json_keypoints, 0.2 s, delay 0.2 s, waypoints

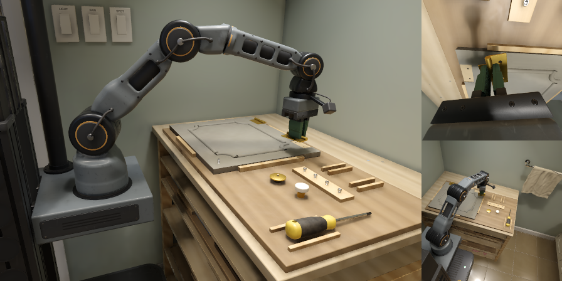R 594 -143 93, -2 0 -100, -96 -27 2, 9. Base. Camera 50 -822 362, 36 87 -33, 93 -37 1
{"arm": {"points": [596.0, -142.6, 212.7, 607.8, -139.0, 92.5, 580.0, -146.8, 93.0]}, "base": [0.0, 0.0, 0.000]}

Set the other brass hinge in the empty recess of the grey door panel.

{"arm": {"points": [619.7, -113.1, 207.5, 628.6, -112.3, 87.5, 608.6, -113.4, 87.6]}, "base": [0.0, 0.0, 0.001]}
